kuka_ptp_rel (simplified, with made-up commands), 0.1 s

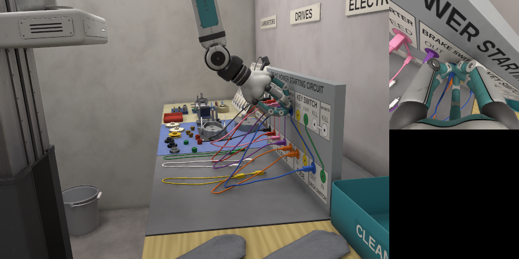R joints -3 59 111 5 -41 107, 691 22 213, 78 -2 -62, -22 -94 -25, 11, tips 0 -12 143, 9 -3 142, 6 10 143, -5 16 145, -13 -9 145. Torso joints 946. Base. Camera 375 -941 416, 4 97 -25, 100 -6 -6

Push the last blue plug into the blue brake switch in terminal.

PTP_REL {A1 -0.01, A2 -0.25, A3 0.28, A4 0.01, A5 -0.04, A6 0.00}
GRIP(21.4)
SET_thumb({thumb_x 0.0, thumb_y -6.2, thumb_z 1.9})
SET_index({index_x 6.5, index_y -1.9, index_z 2.9})
SET_middle({middle_x 4.2, middle_y 4.7, middle_z 2.0})
SET_ring({ring_x -4.3, ring_y 3.7, ring_z 2.1})
SET_little({little_x -4.6, little_y -0.1, little_z 1.9})
